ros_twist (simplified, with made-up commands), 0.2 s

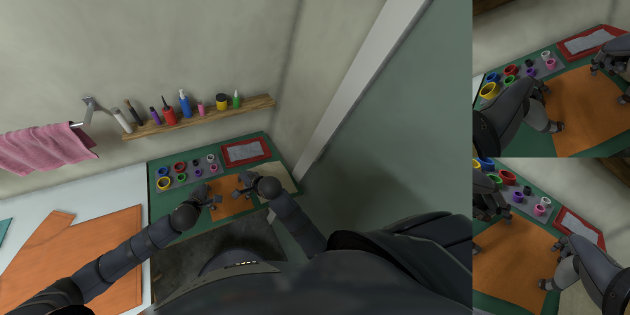R 404 -114 18, -1 14 -99, 100 10 0, 48, tips 15 4 124, 15 89 125, 6 44 74, -10 41 66, -22 39 59. L 392 23 19, 4 -36 -93, -100 -9 -1, 47, tips 15 -4 125, 15 -89 126, 6 -44 74, -10 -41 66, -21 -39 60. Base. Camera 122 -17 653, 58 -14 -81, -23 -97 0

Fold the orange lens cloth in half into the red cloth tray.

right_twist: {linear: {x: -0.002, y: 0.002, z: -0.003}, angular: {x: 0.00, y: 0.00, z: 0.00}}
right_gripper: {position: 0.048}
right_thumb: {thumb_x: 0.000, thumb_y: 0.000, thumb_z: 0.000}
right_index: {index_x: 0.000, index_y: 0.000, index_z: 0.000}
right_middle: {middle_x: 0.000, middle_y: 0.000, middle_z: 0.000}
right_ring: {ring_x: 0.000, ring_y: 0.000, ring_z: 0.000}
right_little: {little_x: 0.000, little_y: 0.000, little_z: 0.000}
left_twist: {linear: {x: 0.002, y: -0.003, z: -0.003}, angular: {x: 0.00, y: 0.00, z: 0.00}}
left_gripper: {position: 0.047}
left_thumb: {thumb_x: 0.000, thumb_y: 0.000, thumb_z: 0.000}
left_index: {index_x: 0.000, index_y: 0.000, index_z: 0.000}
left_middle: {middle_x: 0.000, middle_y: 0.000, middle_z: 0.000}
left_ring: {ring_x: 0.000, ring_y: 0.000, ring_z: 0.000}
left_little: {little_x: 0.000, little_y: 0.000, little_z: 0.000}
cmd_vel: {linear: {x: 0.000, y: 0.000}, angular: {z: 0.00}}
